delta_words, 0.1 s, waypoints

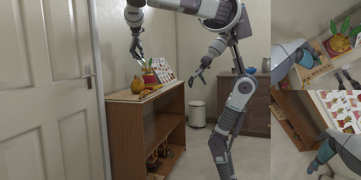R 611 325 2056, 19 96 21, -98 16 15, 119, tips 21 -14 152, 30 130 154, 6 130 154. L 46 10 1679, 47 85 -23, 75 -53 -40, 0, tips 21 -47 154, 34 -65 155, 9 -65 155. Base. Camera 1119, -1 16 99, 100 6 0

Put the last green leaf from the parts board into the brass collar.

R right 0t500500500i500500500m500500500 L left 8 up 2 away 43 ccw 28 tipleft 1t501492498i499504499m500503499 B500499500
